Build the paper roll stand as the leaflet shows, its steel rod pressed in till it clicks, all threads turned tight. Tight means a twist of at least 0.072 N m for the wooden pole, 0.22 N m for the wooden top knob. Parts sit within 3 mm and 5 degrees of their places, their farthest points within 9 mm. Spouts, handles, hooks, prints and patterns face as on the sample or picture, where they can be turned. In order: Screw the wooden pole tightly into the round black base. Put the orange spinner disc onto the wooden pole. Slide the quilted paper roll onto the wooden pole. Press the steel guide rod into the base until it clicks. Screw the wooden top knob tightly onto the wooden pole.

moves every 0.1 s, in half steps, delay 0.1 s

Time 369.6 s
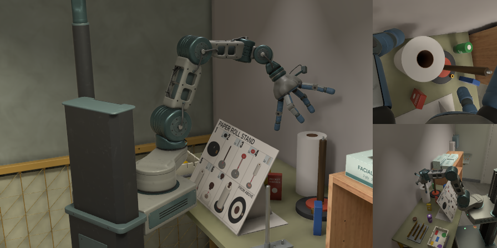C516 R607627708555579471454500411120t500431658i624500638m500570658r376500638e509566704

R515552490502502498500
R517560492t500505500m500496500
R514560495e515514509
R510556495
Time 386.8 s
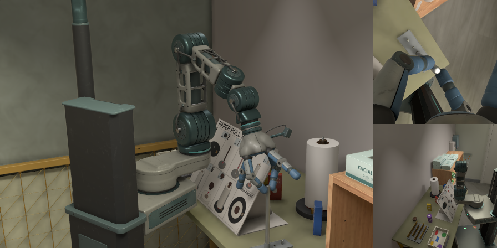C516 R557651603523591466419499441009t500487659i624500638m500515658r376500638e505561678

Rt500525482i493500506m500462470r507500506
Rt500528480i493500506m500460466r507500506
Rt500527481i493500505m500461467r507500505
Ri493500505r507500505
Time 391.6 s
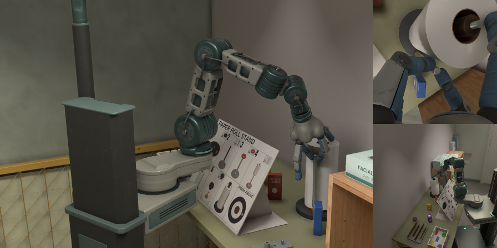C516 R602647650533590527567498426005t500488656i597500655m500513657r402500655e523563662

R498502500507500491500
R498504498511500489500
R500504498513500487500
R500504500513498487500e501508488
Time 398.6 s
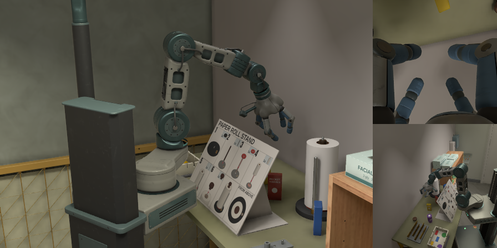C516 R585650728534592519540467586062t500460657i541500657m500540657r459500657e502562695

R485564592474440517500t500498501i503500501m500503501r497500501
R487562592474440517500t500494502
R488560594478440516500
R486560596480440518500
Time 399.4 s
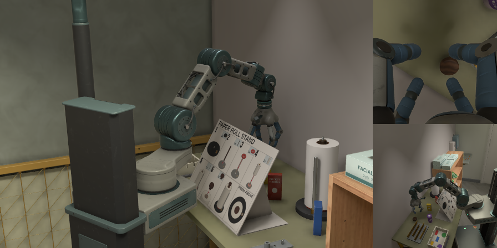C516 R578676768500600500458500591062t500459657i541500657m500541657r459500657e529586724

R491530553500468500500
R495516531502482500500
R499506512502492500500
hold
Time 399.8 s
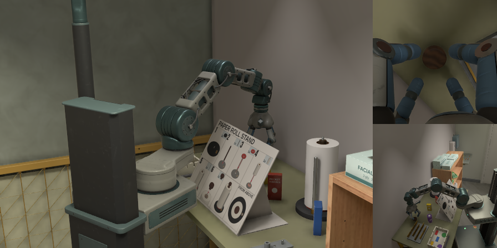C516 R576682777499600499440500580063t500459657i541500657m500541657r459500657e531591729

hold
R500500500
R500508500
R502520500502500500500
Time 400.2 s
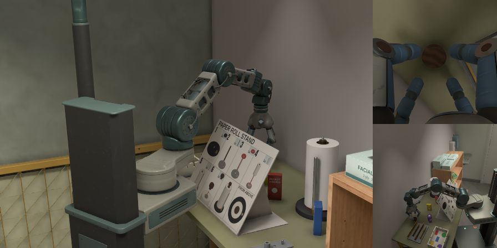C516 R577682778499600500439500579063t500459657i541500657m500541657r459500657e531592729

R502534500t500505500i495500500m500495500r505500500
R502542500
R502540502t500505500m500495500r505500500
R502536502500500498500t500505500i495500500m500495500r505500500
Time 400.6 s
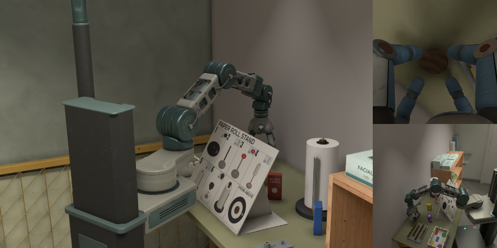C516 R577689778499600500439499579056t500463657i538500657m500538657r463500657e532594730

R502524502t500505500m500495500r505500500
R498512500t500505500i496500500m500495500r505500500
R500502500502500500500t500505500i496500500m500495500r505500500
Rt500499500i496500500m500499500r505500500
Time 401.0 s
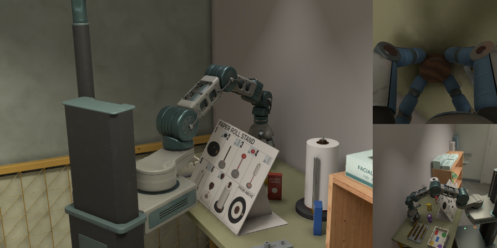C516 R577694778500600500439500579044t500469658i533500657m500532658r468500657e533596731

Rt500505498i493500497m500491497r508500497
Rt500517492i476500489m500474488r525500488
Rt500528486i462500478m500460477r539500477
R500488500t500530484i458500473m500457472r542500472
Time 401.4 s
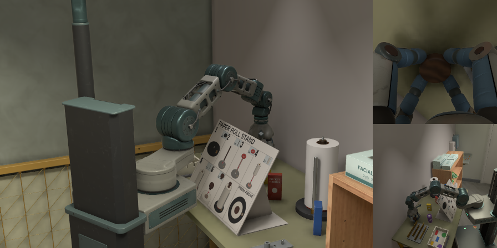C516 R577694778500600501439499579041t500471657i530500657m500530657r471500657e533596731

R500470500e488490499
R503456490502498496500t500528485i459500474
R505448471507494491500r541500473
R515444446514490484500
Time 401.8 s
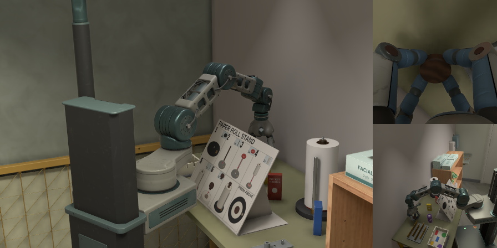C516 R577688777502600502438500578040t500471656i530500657m500530657r471500657e529590728

R520440424520486476500
R521438411519484470500
R521438407519484466500
R522440405514486464500
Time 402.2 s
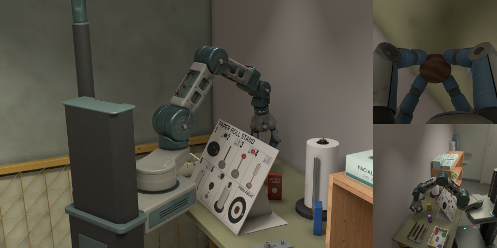C516 R582674761520596517430502572040t500471656i530500657m500530657r471500657e519571711

R522440405510488465500
R525440407503488474500
R527440407492488485500
R529442407487490491500
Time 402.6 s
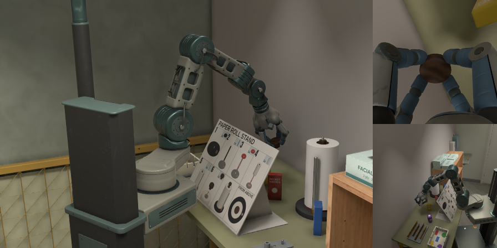C516 R588661741539588526425514565040t500471656i530500657m500530657r471500657e508563696

R527442409485490493500
R527440409482490500500
R531438408477490510500
R533440408476490521500
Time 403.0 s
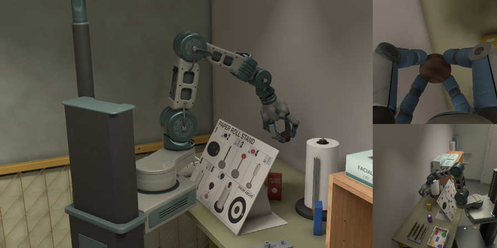C516 R593650723541589520421523558040t500471656i530500657m500530657r471500657e505561690

R533440410478490524500
R531440408481490526500
R531442406481490528500
R533448406485488530500
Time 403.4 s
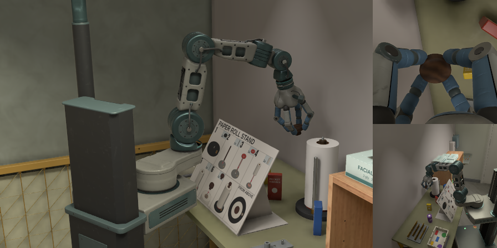C516 R600635701523597507413517546040t500471656i530500657m500530657r471500657e517562684

R534454404489488531500
R534462402491488527500
R532474404494488519500
R526488421499490510500
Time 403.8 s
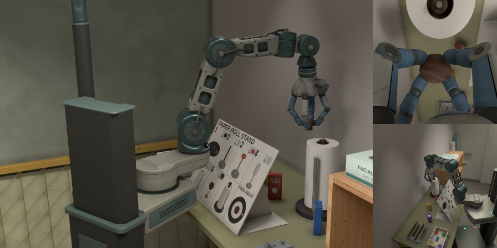C516 R606626680503600500407503537040t500471656i530500657m500530657r471500657e534565676

R518500442500494504500e526506461
R510506465500496500500e511500471
hold
hold
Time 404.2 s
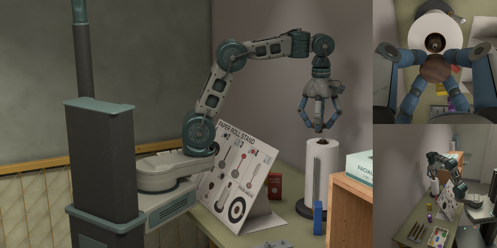C516 R610625668500600500406500533040t500471656i530500657m500530657r471500657e538566670

hold
hold
R502500498
R503502494
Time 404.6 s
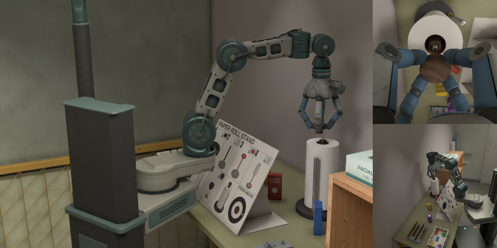C516 R610626669500600500406500533040t500471656i530500657m500530657r471500657e538566670

R505502489
R505502489
R505502489
R505502489
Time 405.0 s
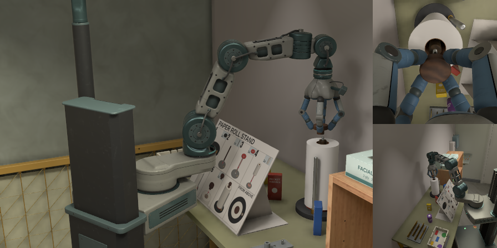C516 R611626667500600500406500533040t500471656i530500657m500530657r471500657e539566669

R507502489
R505502491
R503506494
R502508496
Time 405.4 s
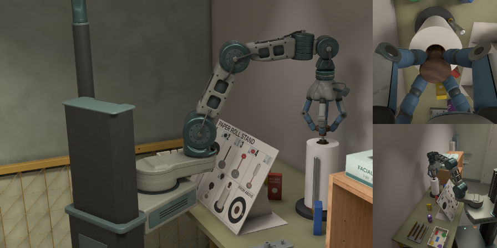C516 R612627665500600500406500533040t500471656i530500657m500530657r471500657e540567668

R500510498
R500512500
R500512500
R500508500
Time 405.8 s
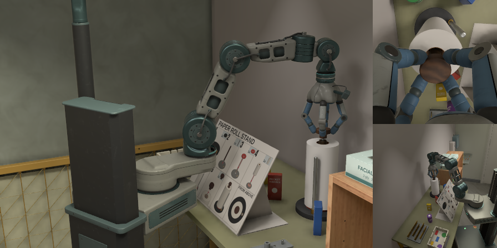C516 R612629664500600500406500533040t500471656i530500657m500530657r471500657e540567668

hold
hold
R500502500500518500500
R500504500500560500500
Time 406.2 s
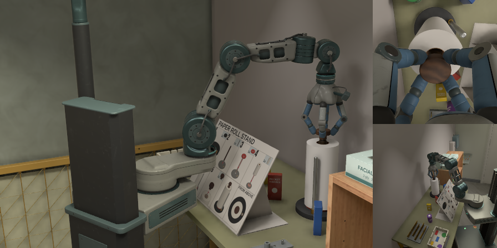C516 R612629664500600500406500534040t500471656i530500657m500530657r471500657e540567668

R500506500500596500500t500527486m500457472
R500506500500612500500
R500506500500614500500
R500506500500614500500
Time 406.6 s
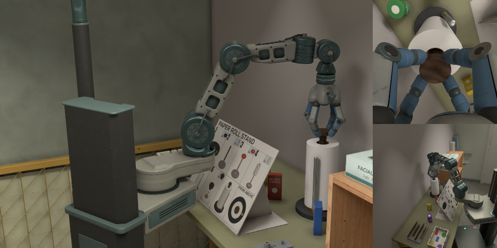C516 R612629664500600500449500586040t500471656i530500657m500530657r471500657e540568669

R500506502500614500500
R500506500500614500500
R500506500500614502500
R500506502500614502500
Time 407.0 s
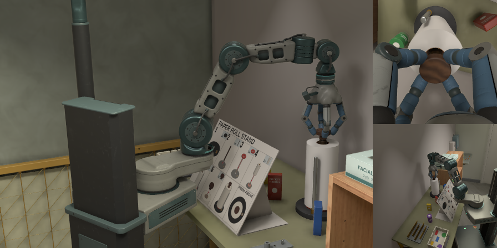C516 R612629664501600500530500595040t500471656i530500657m500530657r471500657e540568670

R500506502500614502500
R498506502500614500500
R498506502500614500500
R500506502500614502500
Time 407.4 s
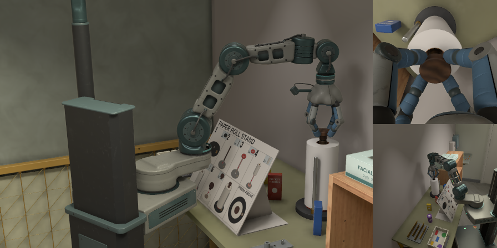C516 R612630664501600500591499542040t500471656i530500657m500530657r471500657e540569673

R500506502500614502500
R500506502500614502500
R500506502502614500500
R500506502502614500500
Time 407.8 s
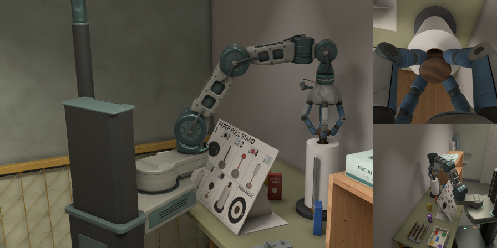C516 R612630664500600500592500460040t500471656i530500657m500530657r471500657e542573677

R500508502500614500500
R502506502500614502500
R502506502502614502500
R502506502502614500500
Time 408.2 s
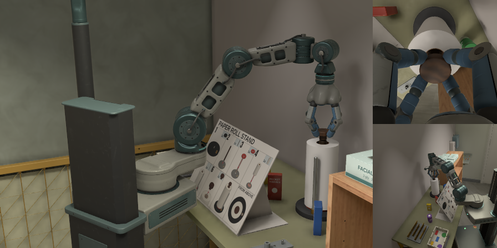C516 R612630664500600500532500405040t500471656i530500657m500530657r471500657e544573677

R502504502502614500500
R502504502502614502500
R502504502502614502500
R502506502500614500500
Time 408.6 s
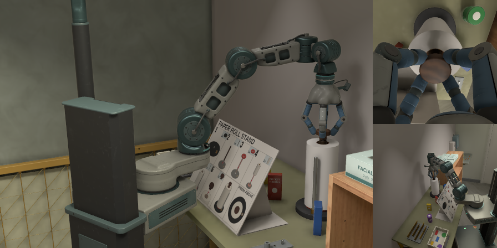C516 R612630664500600500460500408040t500471656i530500657m500530657r471500657e547574677

R502504502500614500500t500517493i473500487m500472486r527500486
R502504500502614500500t500503499i495500498m500495498r505500498
R502504500502598500500t500498500i502500500m500502500r498500500
R500504502500556500500t500496500i504500500m500504500r497500500
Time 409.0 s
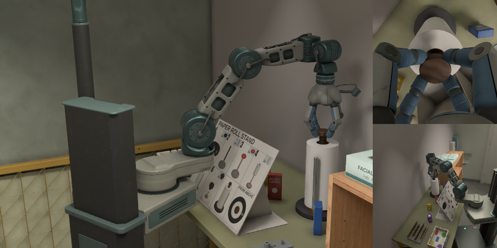C516 R612630664500600500403500477042t500470657i531500657m500531657r470500657e550574675

Rt500494500i506500500m500507500r493500500
Rt500493500i507500500m500507500r492500500
R500500500i505500500m500505500
R500498498500484500500r497500500
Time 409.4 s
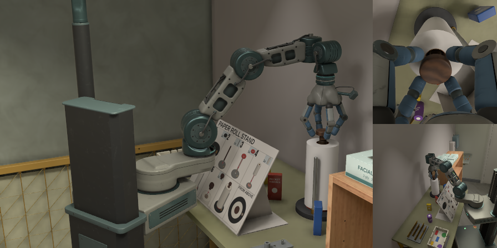C516 R612630665500600500400500492056t500463657i538500657m500538657r463500657e550574675

R500498500500442500500
R500498500500406500500
R500496500500394500500t500500501i500500501
R500496500500392500500
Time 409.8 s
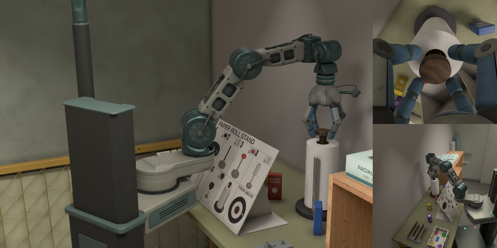C516 R612630664500600500411500455059t500461657i539500657m500539657r461500657e549574676

R500498500500392500500
R500500500500392500500
R500500500500392500500
R500498500500392500500
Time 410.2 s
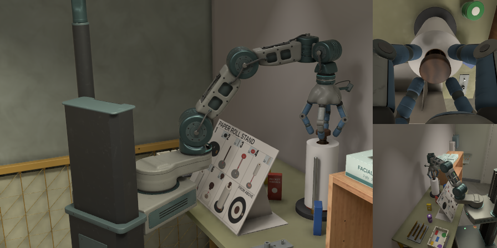C516 R612630664499600500480500402059t500461658i539500658m500539657r461500657e546573676

R500498500500392498500
R500498500500394498500
R500500500500394500500
R500500498500392500500
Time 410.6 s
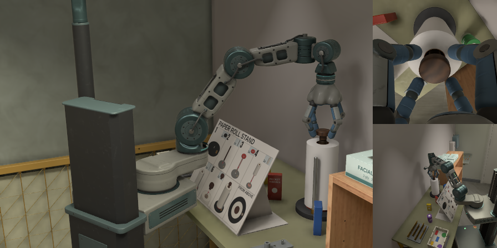C516 R612630665500600500557500418059t500461658i539500658m500539657r461500657e543573677

R500500498500392500500
R500498502500394500500e488490483
R502498500500396500500e495500486
R502498498500396500500e503514494
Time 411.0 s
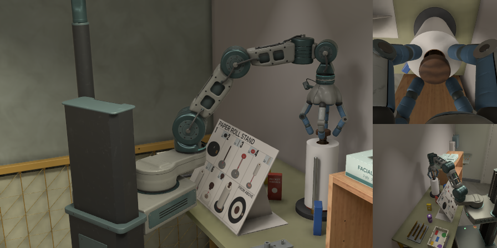C516 R612630664500600500599500484059t500461658i539500658m500539657r461500657e541572675

R500500502500396500500
R498500502500394500500
R500500496500394500500
R500502500500392500500
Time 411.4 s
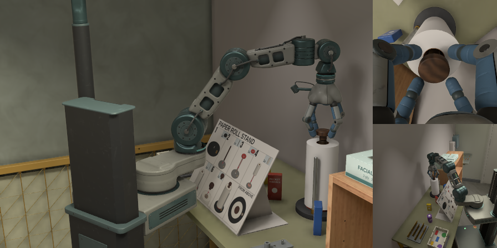C516 R612629664500600500581500559059t500461658i539500658m500539657r461500657e542574672

R498502502500392500500
R500502500500392500500
R500502498500394500500
R500502500500394500500t500506500i494500500m500496501r504500501
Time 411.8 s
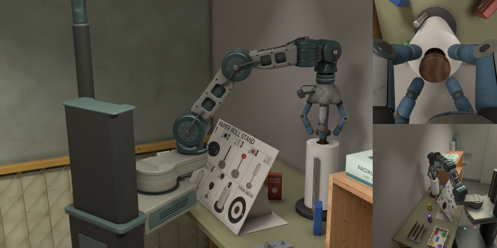C516 R612629664500600499513501599059t500461658i539500658m500539657r461500657e544574668

R500502500500394500500
R500502500502406502500t500506500i494500500m500495500r504500500
R498502500502446502500t500506500i494500500m500494500r506500500
Rt500506500i494500500m500494500r506500500
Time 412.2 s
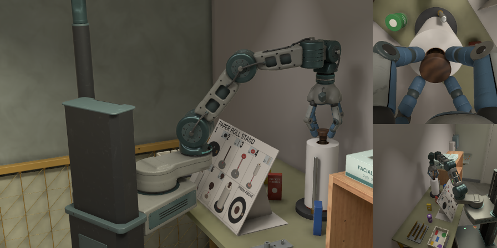C516 R612630664500600500445500584048t500468658i533500658m500535658r465500658e547573663

R498500502500498500500t500506500i494500500m500494500r505500500
Rt500504498i495500498m500496498r504500498
Rt500515492i478500489m500478490r521500490
R498502502500516500500t500526486i463500478m500463479r536500479
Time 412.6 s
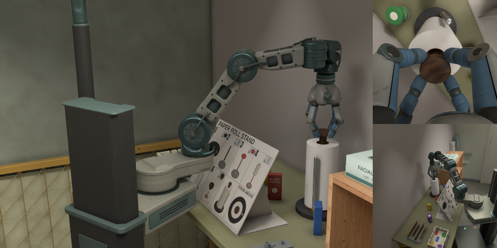C516 R612630664500600500442500582043t500470658i531500658m500532658r468500658e547573663

R498502504500556500500t500531483i456500471m500456472r543500473
R498504504500594500500t500530484
R498506504500612500500
R500508504500614500500t500529484
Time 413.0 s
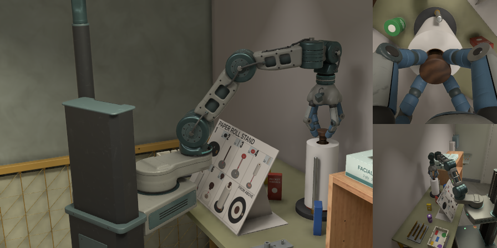C516 R612630664500600500487500599040t500472657i529500657m500531657r470500657e544574667

R500506504500614500500
R500506504500614500500
R500504504500614502500
R500504504500614502500
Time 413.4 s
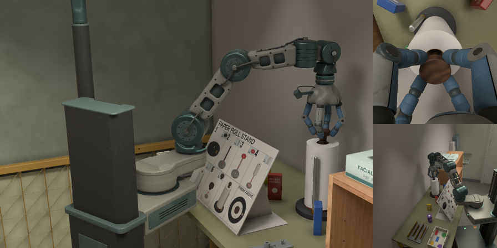C516 R612630664501600500556500583040t500472657i529500657m500531657r470500657e542574671

R500504504500614500500
R500504504500614500500
R500504502500614502500
R500504502500614502500
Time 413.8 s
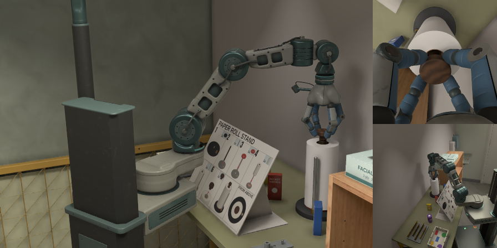C516 R612630664500600500600500503040t500472657i529500657m500531657r470500657e541575676

R500504502500614500500
R500506502500614500500
R502506502500616502500
R502506502500616502500
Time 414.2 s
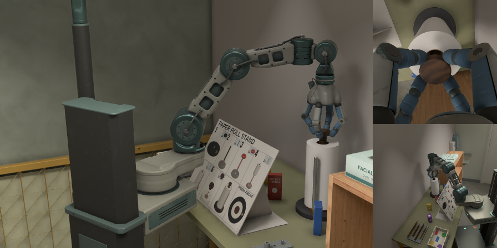C516 R612630665500600500569500428040t500472656i529500657m500531657r470500657e542574677

R500506502500614500500
R500506502500614500500
R500506502502614502500
R500504500502614502500
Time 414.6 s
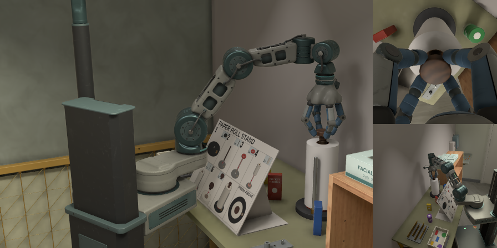C516 R612630665500600500493500400040t500472656i529500657m500531657r470500657e545574677

R500504502500614500500
R498504502500614500500
R498506502502614500500
R500506502502616502500
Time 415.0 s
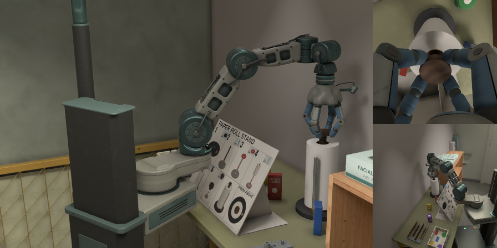C516 R612630664501600500421500439040t500472657i529500657m500531657r470500657e548574677

R498504502502616502500
R498504502500614500500t500519491i470500484m500470484r529500485
R498504502500614500500t500505498i492500497m500492497r507500497
R498504502502600502500t500499500i502500500m500502500r499500500
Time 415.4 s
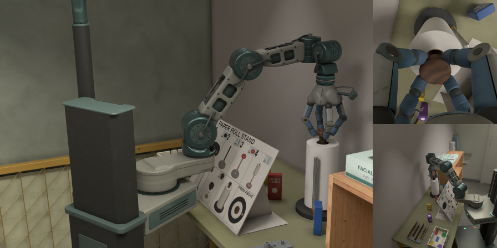C516 R612630664501600500402501518041t500471657i529500657m500531657r470500657e550574674

R500504502502558502500t500497500i503500500m500504500r497500500
R498504504500520500500t500494500i507500500m500506500r494500500
Rt500493500i507500500m500507500r493500500
Rt500493500i506500500m500504500r495500500
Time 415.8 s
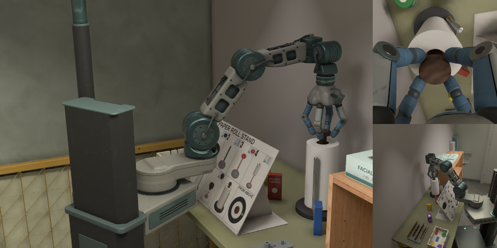C516 R612631664500600500414500551049t500467657i534500657m500535657r466500657e551575674

R500500496500488500500t500497500i502500500m500501500e501498506
R500498496500446500500
R500496502500408500500
R500496500500392500500
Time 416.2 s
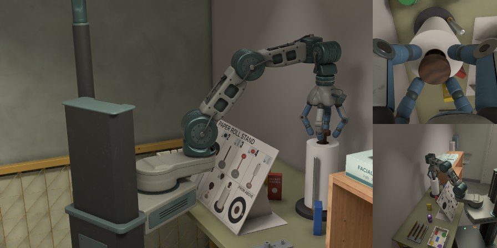C516 R612631665500600500404500527058t500461657i539500658m500538657r461500657e550574675

R500498498500390500500
R500498500500390500500e481498512
R500498500498390500500
R500498498500390498500
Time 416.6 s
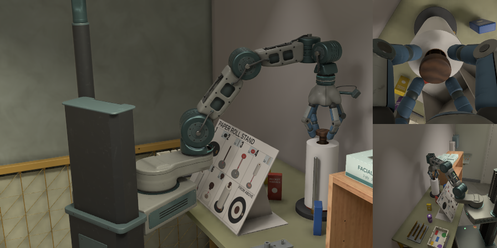C516 R612630664499600500414500448058t500461657i538500658m500538657r461500657e547573677

R502498498500390498500
R500498500500390500500
R500498502500390500500
R500500498500390500500
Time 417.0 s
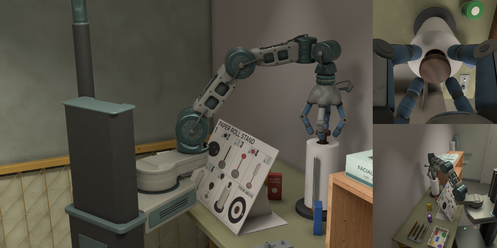C516 R612630664499600500480500402058t500461657i538500658m500538657r461500657e544573677

R500500500500390500500
R500498500500392500500
R502498500500392500500e494504497
R502498500502390500500
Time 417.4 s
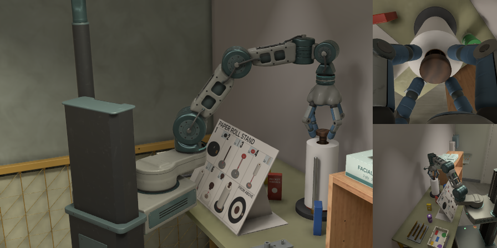C516 R612630664499600500550500413058t500461657i538500658m500538657r461500657e542573676

R500498502500390500500e495494486
R500498500500390500500
R502498498500390500500e494486484
R500500500500390500500
